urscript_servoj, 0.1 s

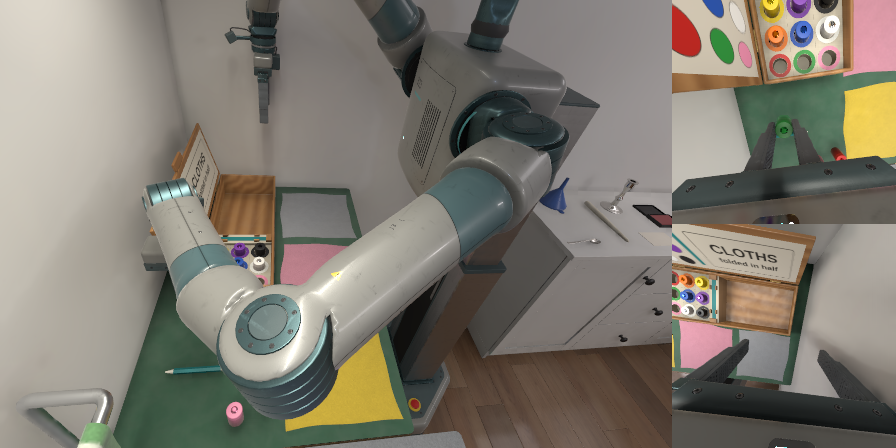R joints 135 -17 137 124 -118 -46 -77, 471 -374 1128, 0 0 -100, 0 -100 0, 128. L joints 75 37 -90 101 77 -83 -26, 599 186 937, 1 -1 -100, -100 0 -1, 30. Torso joints 818. Camera 429 639 1546, -17 -74 -65, -98 13 12
servoj([2.3574, -0.2965, 2.3972, 2.1722, -2.0679, -0.7999, -1.3438]) # right
rq_move(0) # right
servoj([1.3161, 0.6505, -1.5689, 1.7581, 1.3362, -1.4518, -0.4504]) # left
rq_move(195) # left
set_torso([0.818])

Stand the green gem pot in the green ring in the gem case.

servoj([1.3056, 0.5684, -1.5699, 1.8347, 1.3152, -1.4868, -0.2948]) # left
rq_move(207) # left
